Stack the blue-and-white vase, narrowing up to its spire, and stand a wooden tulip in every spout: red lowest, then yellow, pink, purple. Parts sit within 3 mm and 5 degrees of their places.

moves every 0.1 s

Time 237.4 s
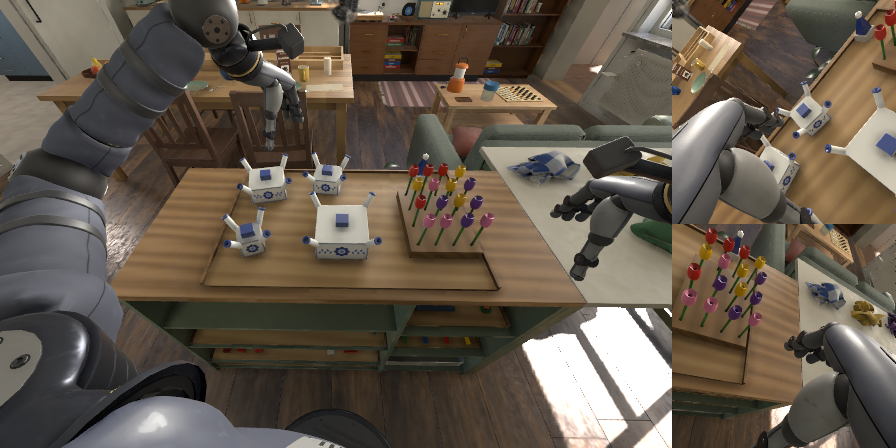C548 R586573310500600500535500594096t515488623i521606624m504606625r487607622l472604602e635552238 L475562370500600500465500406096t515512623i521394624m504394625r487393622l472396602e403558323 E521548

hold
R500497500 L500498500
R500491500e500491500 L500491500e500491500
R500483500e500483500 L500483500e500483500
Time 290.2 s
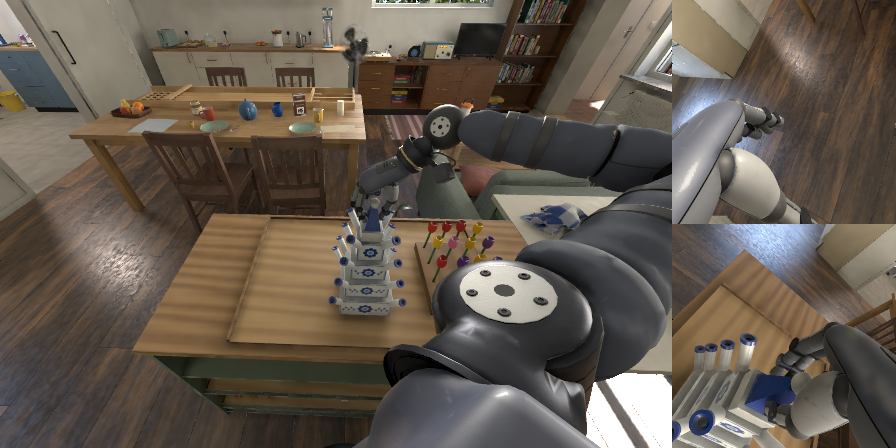C543 R521594359500600503400500504021t515528625i524564625m507564625r490543556l478542551e609541313 L363563261500600500572500431096t515512623i521394624m504394625r487393622l472396602e378559176 E454543

Rt500498500i500502500m500501500
Rt500498500i500503500m500503500
Rt500498500i500504500m500504500
Rt500494500i500508500m500508500r500499502l500499501
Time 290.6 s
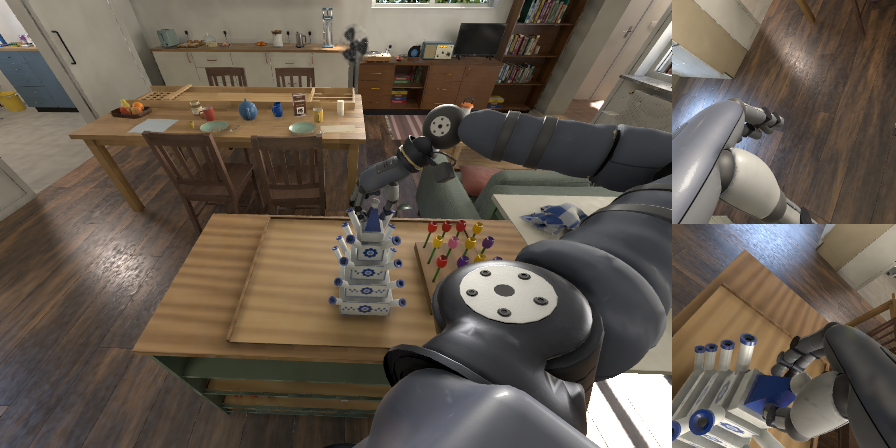C543 R521594359500600503400500504028t515524625i524567625m507567625r490542556l478542551e608541313 L363563261500600500572500431096t515512623i521394624m504394625r487393622l472396602e378559176 E454543

Rt500486499i500515500m500515500r500497503l500499504
R500498500i500514500m499514500r500498506l500499503
R500490500r500499504l501499506
R500480500r500500503l501499504
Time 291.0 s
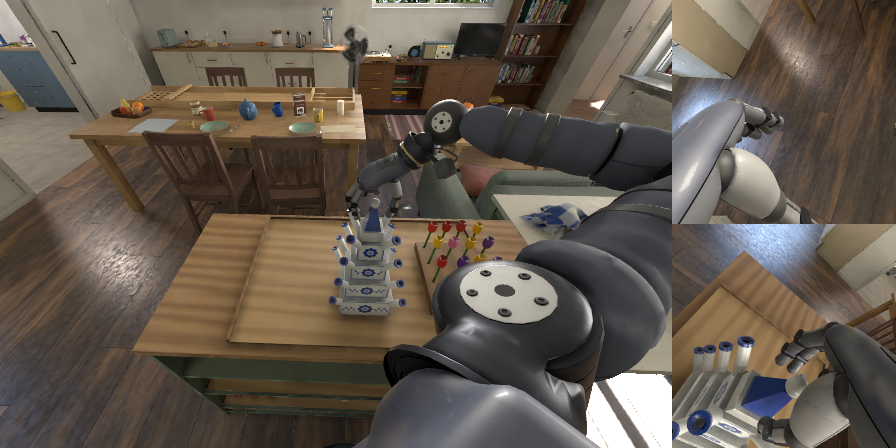C543 R521591359500600503400500504056t515511624i524582625m506582625r490540562l478540556e609541313 L363563261500600500572500431096t515512623i521394624m504394625r487393622l472396602e378559176 E454543

R500471499i499501500r500500502l501499504
R500466499r500500502
R500463500r500500502
R500462500r500500502l500500501
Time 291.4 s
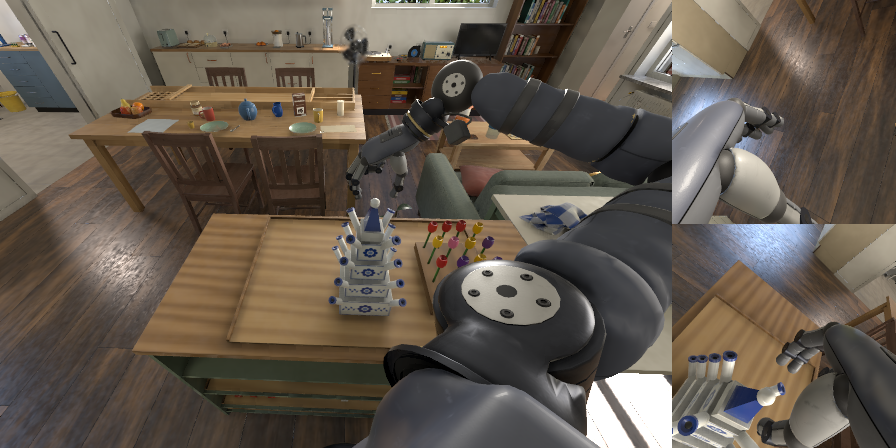C543 R521576359500600503400499504057t515511624i523583625m506582625r490540564l479539559e608541314 L363563261500600500572500431096t515512623i521394624m504394625r487393622l472396602e378559176 E454543

R500467500t500501501r500500502
R500475500
R500486500
hold
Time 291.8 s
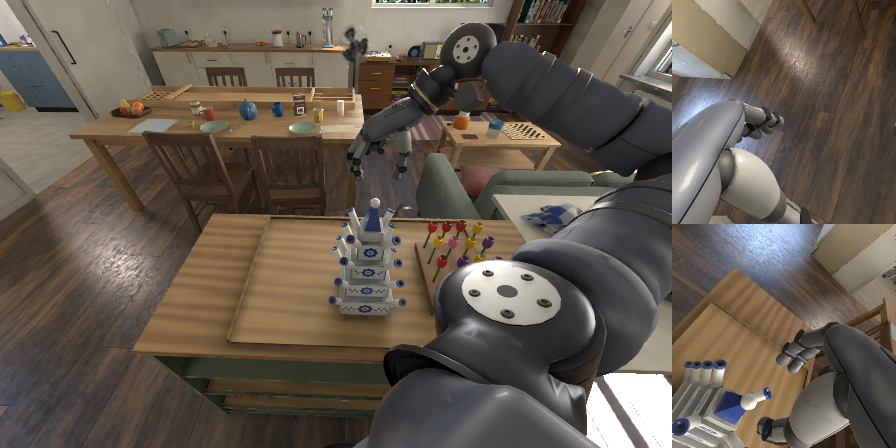C543 R521567359500600503400500504056t515511625i523583625m506582625r490540566l479539560e607542316 L363563261500600500572500431096t515512623i521394624m504394625r487393622l472396602e378559176 E454543

hold
hold
B501500502
B505500510
R499500500 B510500521
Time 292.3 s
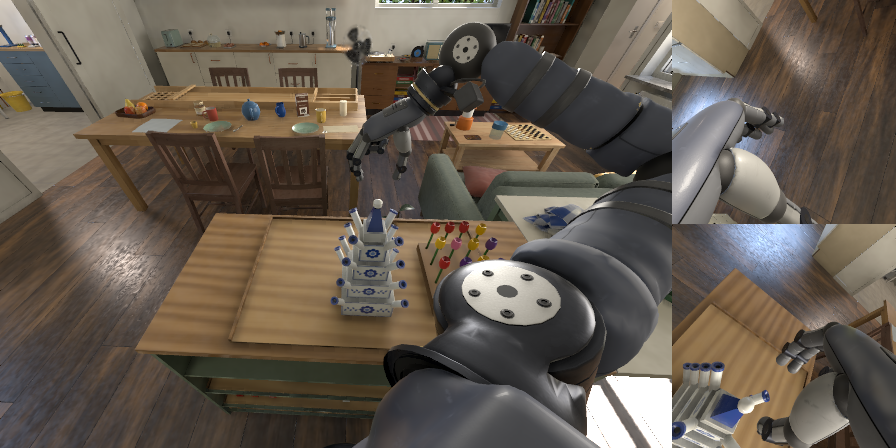C543 R521567359499600503400499504056t515512625i523583625m506582625r490540566l479539560e607542315 L363563261500600500572500431096t515512623i521394624m504394625r487393622l472396602e377559177 E454543

L498501500 B516500532
R495501501 B521501542
B525501552
L497501500 B529502559
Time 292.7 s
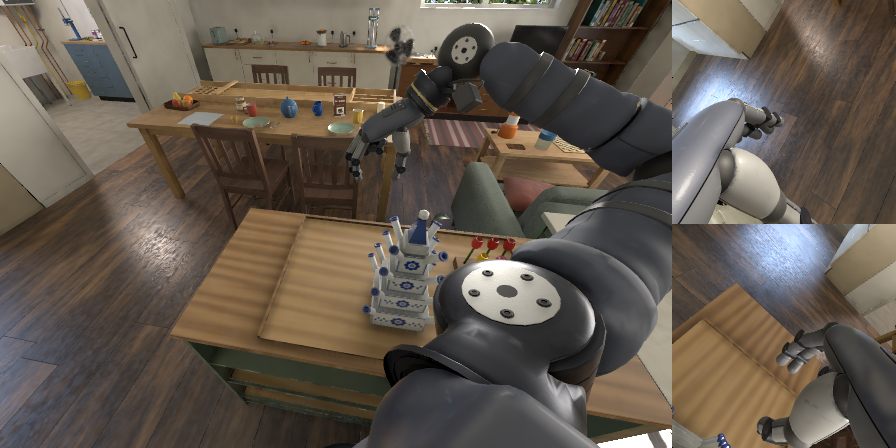C543 R520567359500600503400499504056t515512625i523583625m506582625r490540566l479539560e610542313 L363563260500600500572500431096t515512623i521394624m504394625r487393622l472396602e378558177 E454543

R499499500 B533502565
L499500498 B536502571
R498500500 B537503575
B539503579
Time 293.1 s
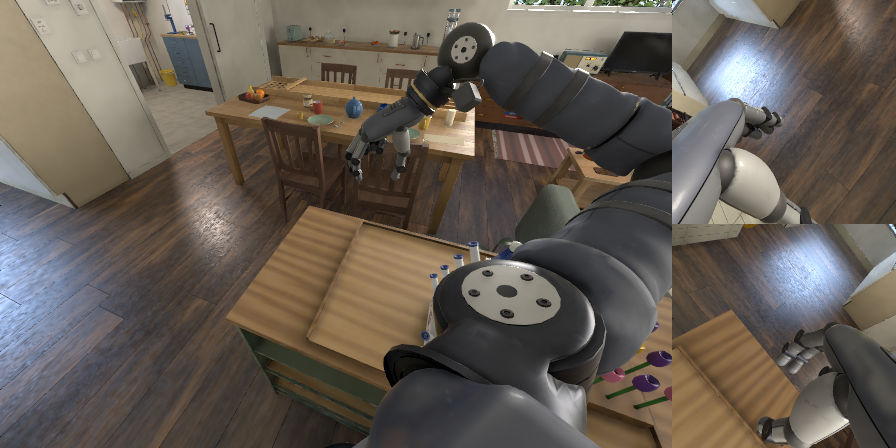C543 R520567359500600503400499504056t515512625i523583625m506582625r490540566l479539560e611542312 L363563260500600500572500431096t515512623i521394624m504394625r487393622l472396602e378559178 E454543

B540503579
B540503577
B538503577
B536503573
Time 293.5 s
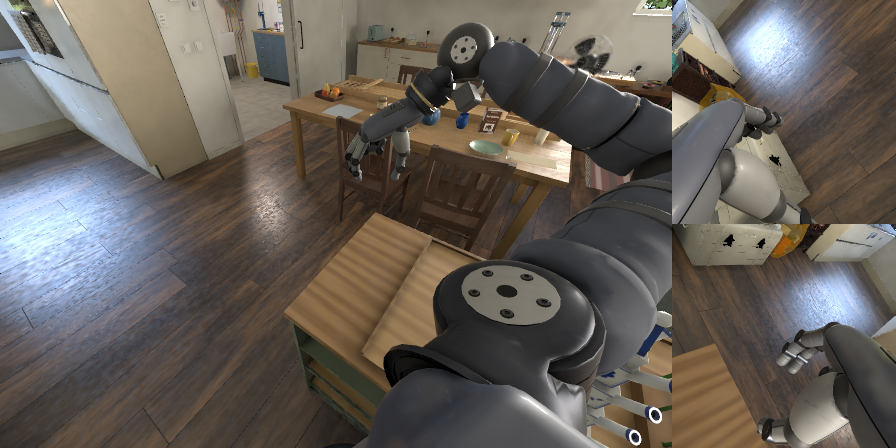C543 R520567359500600503400500504056t515512625i523583625m506582625r490540566l479539560e611542312 L363563260500600500572500431096t515512623i521394624m504394625r487393622l472396602e378558177 E454543

B534503568
B532502561
B528502554
B523502546
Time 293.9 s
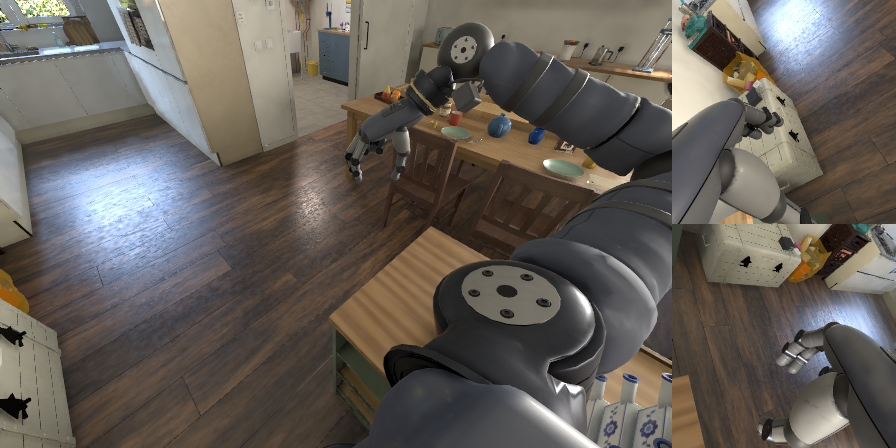C543 R520567359500600503400500504056t515512625i523583625m506582625r490540566l479539560e607542317 L363563260500600500572500431096t515512623i521394624m504394625r487393622l472396602e379558175 E454543

R502499499 L502499500 B518501538
R503499498 B514501526
B509501516
R503500499 L502499500
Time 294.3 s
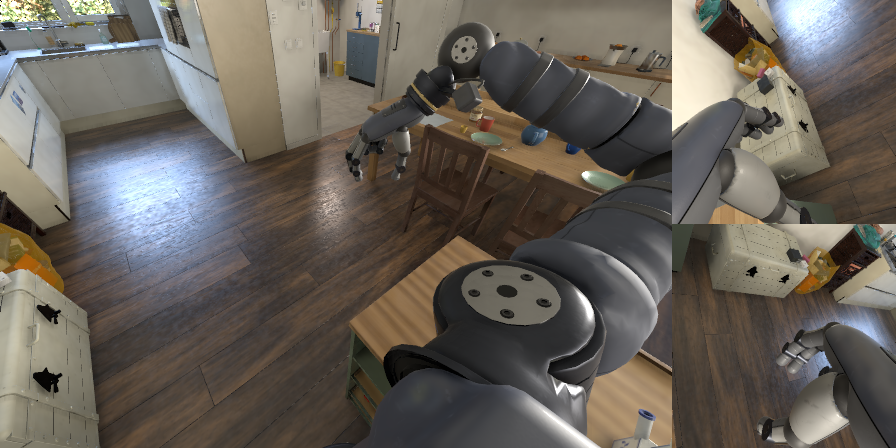C543 R520567359500600503400500504056t515512625i523583625m506582625r490540566l479539560e607542317 L363563260500600500572500431096t515512623i521394624m504394625r487393622l472396602e379559176 E454543

B500501499
L502499500 B499501493
B499501486
B500501479
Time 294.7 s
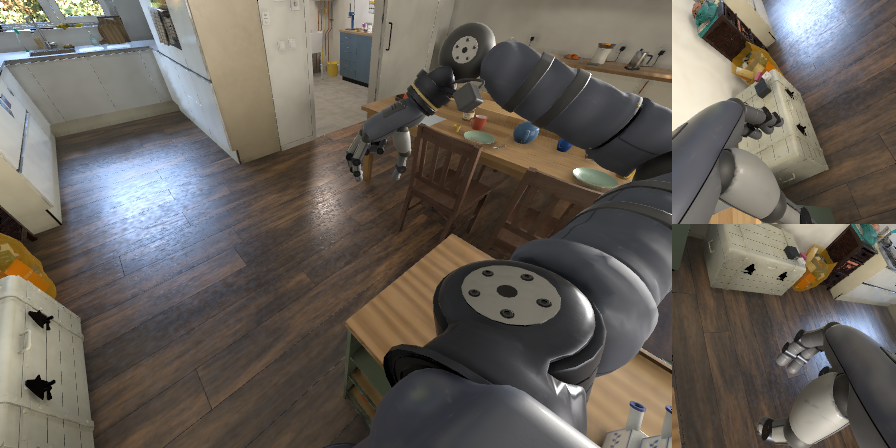C543 R521567359500600503400500504056t515512625i523583625m506582625r490540566l479539560e606542318 L363563261500600500572500431096t515512623i521394624m504394625r487393622l472396602e378559175 E454543

R500500501 L500500501 B500501473
R501500501 L500500502 B500501467
B500501461
B500501456
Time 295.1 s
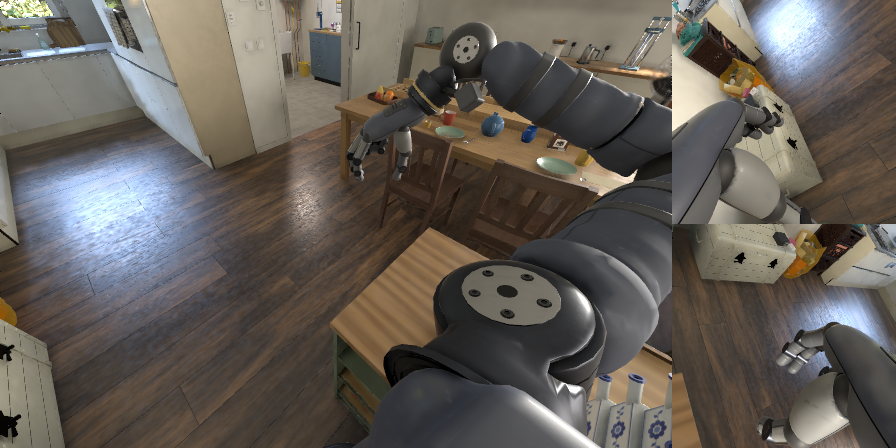C543 R521567359500600503400500504056t515512625i523583625m506582625r490540566l479539560e605542318 L363563261500600500572500431096t515512623i521394624m504394625r487393622l472396602e379559174 E454543

B500501451
B501501447
R500500500500501500500 B501501442
L500500501 B500501437
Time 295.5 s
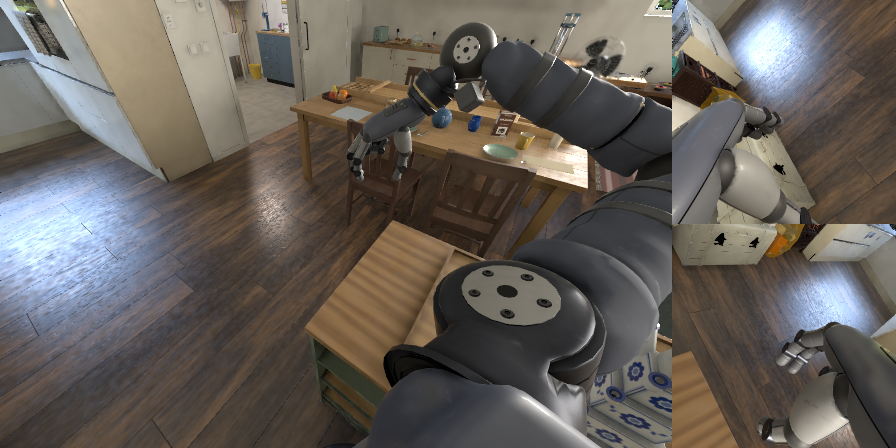C543 R521567359500600503400500505056t515512625i523583625m506582625r490540566l479539560e605542318 L363563261500600500572500431096t515512623i521394624m504394625r487393622l472396602e379559173 E454543

R501500500 L501500501 B500501433
B501501430
B501501426
B500501422
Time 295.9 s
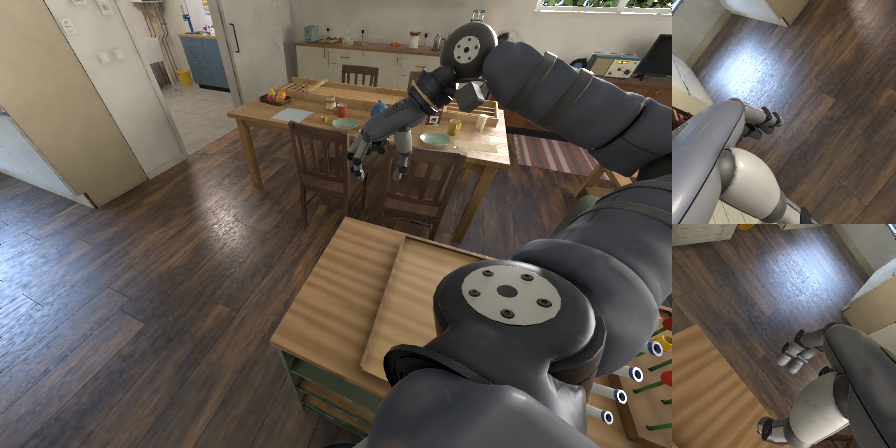C543 R521567359500600503400500505056t515512625i523583625m506582625r490540566l479539560e604542319 L363563261500600500572500431096t515512623i521394624m504394625r487393622l472396602e379559172 E454543

R500500500 B500501420
B501501419
L501499500 B501501417
B501501415
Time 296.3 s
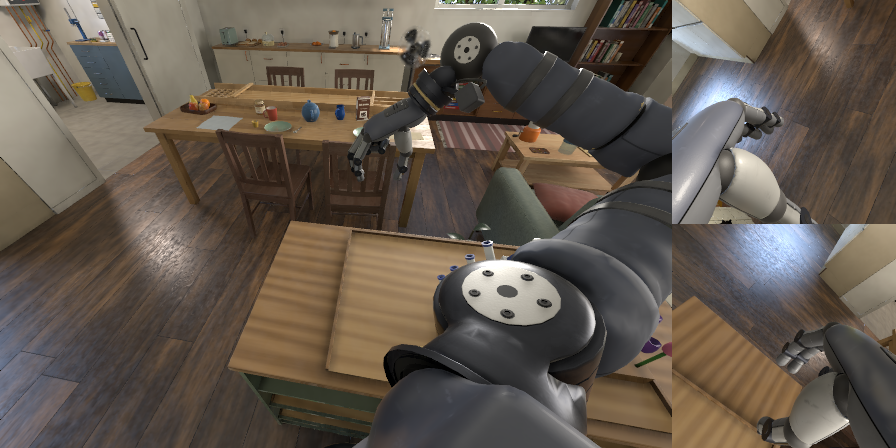C543 R521567359500600503400500505056t515512625i523583625m506582625r490540566l479539560e604542319 L363563261500600500572500431096t515512623i521394624m504394625r487393622l472396602e379559172 E454543

B501501414
B501501414
B501501414
B501501414
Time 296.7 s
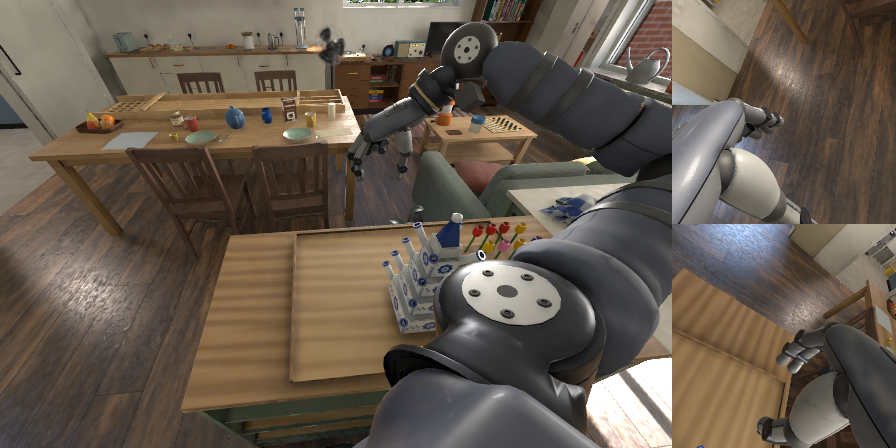C543 R521567359500600503400500505056t515512625i523583625m506582625r490540566l479539560e604542319 L363563261500600500572500431096t515512623i521394624m504394625r487393622l472396602e379558172 E454543

B501501415
B501502416
B502502418
B502502419
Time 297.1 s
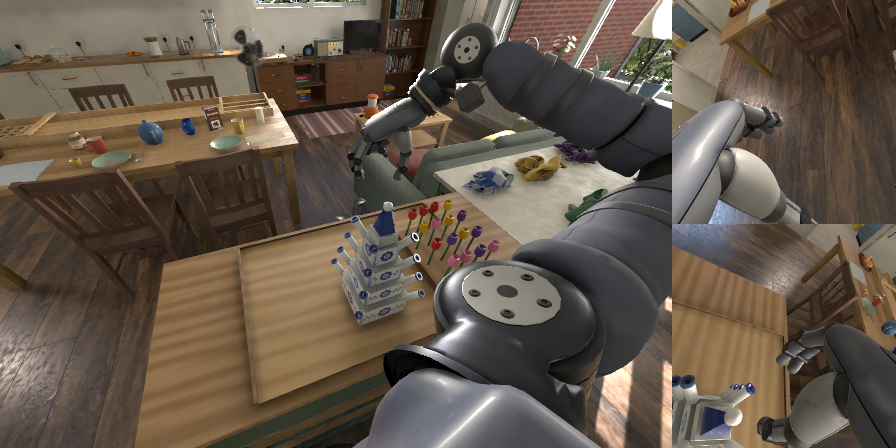C543 R521567359500600503400499505056t515512625i523583625m506582625r490540566l479539560e607542316 L363563261500600500572500431096t515512623i521394624m504394625r487393622l472396602e378558177 E454543

B501502421
B501502425
B501502430
B502502433
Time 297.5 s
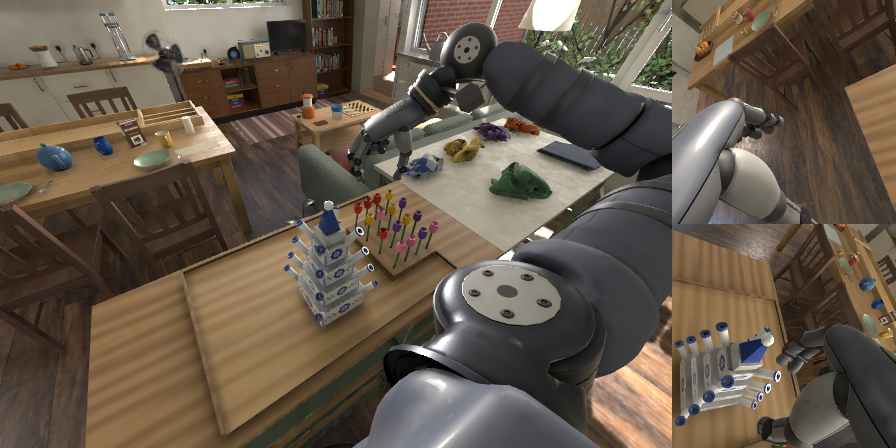C543 R521567359500600503400499505056t515512625i523583625m506582625r490540566l479539560e604542318 L363563261500600500572500431096t515512623i521394624m504394625r487393622l472396602e379558173 E454543

B502502436
L499501499 B502502440
B502502443
B502502449
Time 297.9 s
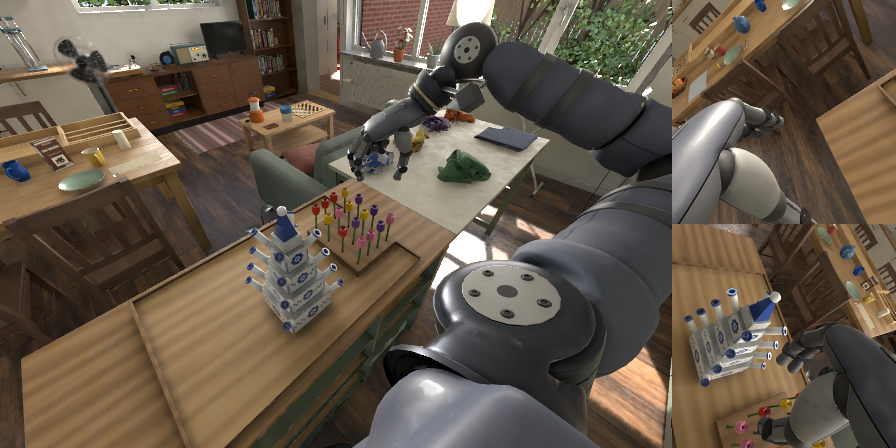C543 R521567359500600503400500505056t515512625i523583625m506582625r490540566l479539560e607542316 L363563261500600500572500431096t515512623i521394624m504394625r487393622l472396602e378559176 E454543

R500500499 L500499499 B501502454
B501502460
B501503466
R499499500 B501503472
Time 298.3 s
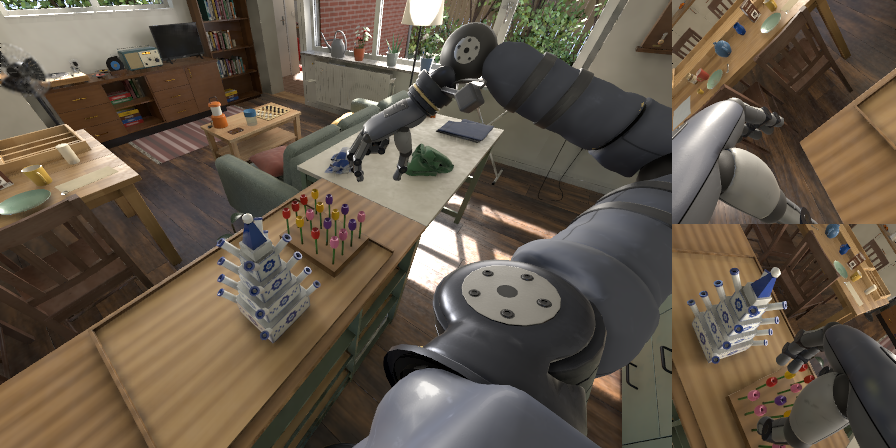C543 R521567359500600503400499505056t515512625i523583625m506582625r490540566l479539560e606542317 L363563261500600500572500431096t515512623i521394624m504394625r487393622l472396602e378559175 E454543

B500503477
R499500500 L500500499 B500503483
R499500499500499500500 L500500498 B501503489
R499500499
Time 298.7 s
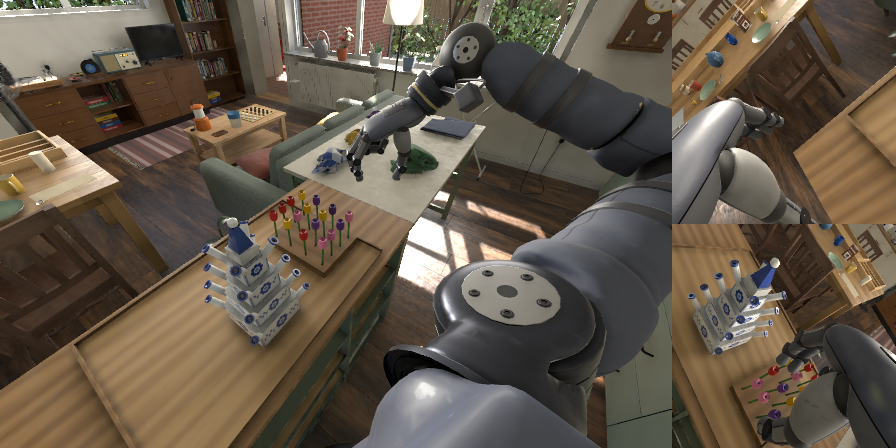C543 R521567359500600503400499504056t515512625i523583625m506582625r490540566l479539560e607542316 L363563261500600500572500431096t515512623i521394624m504394625r487393622l472396602e378559176 E454543

hold
hold
hold
hold
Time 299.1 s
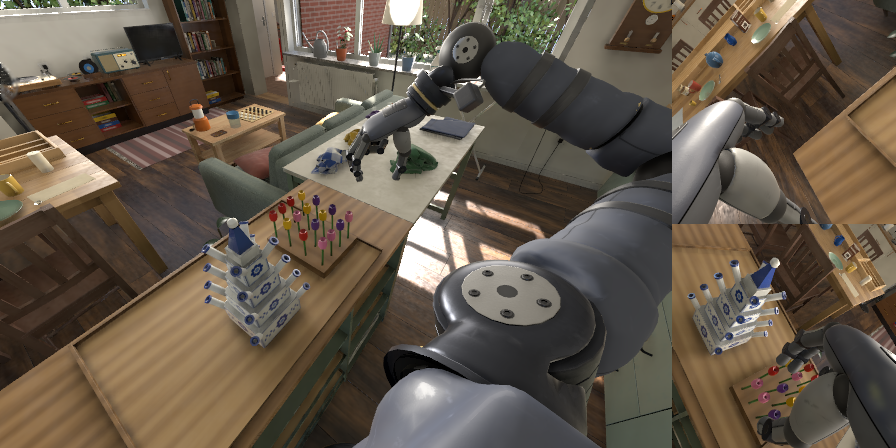C543 R521567359500600503400500504056t515512625i523583625m506582625r490540566l479539560e607542316 L363563261500600500572500431096t515512623i521394624m504394625r487393622l472396602e378559176 E454543

R496508501500499500500t500502500i500498500m500497500 B500500500
R490518504500498500500t500504500i500495500m500495500
R482529508500496500500
R477535512500495500500i500499500m500499500
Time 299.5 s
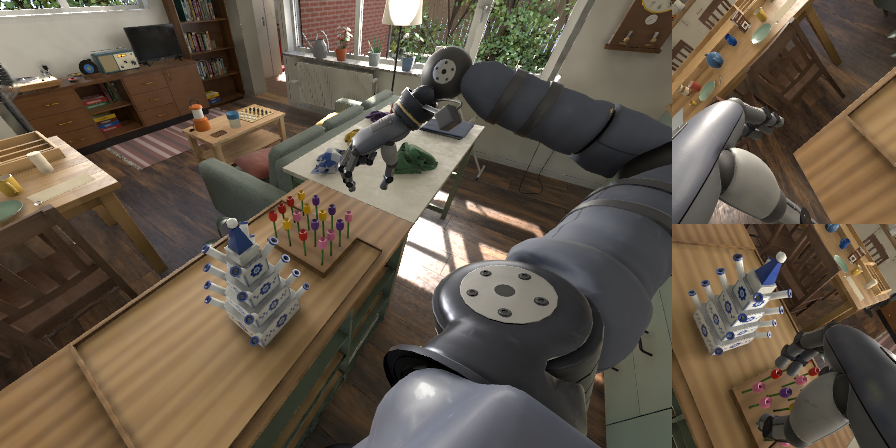C543 R515576361500600503400500499048t516515625i523578625m506578625r490540566l479539560e605543320 L363563261500600500572500431096t515512623i521394624m504394625r487393622l472396602e378559176 E454543

R475538515499494500500t500510499i500495500m500495499r500501499l500500498
R474538517500493500500t500503500i500498500m500498500r500501500l500500499
R473538518500493500500t500509498i500494499m500495499r500500498l500500498
R472538518500493500500t499496500i500502500m500502500r500500501l500500501
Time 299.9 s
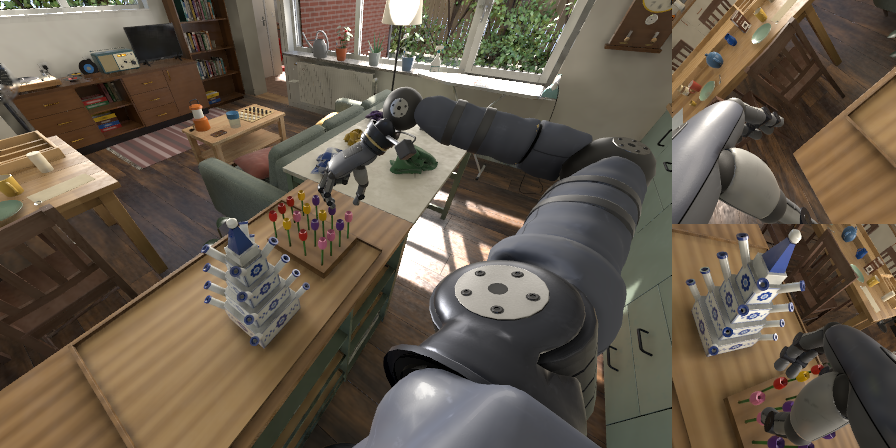C543 R505591367500600502400500491040t516521624i523575625m506575625r490541565l478539558e596549331 L363563261500600500572500431096t515512623i521394624m504394625r487393622l472396602e378559176 E454543

R472537518500492500500
R472536519500492500500
R472536520500492500500
R472535520500491500500
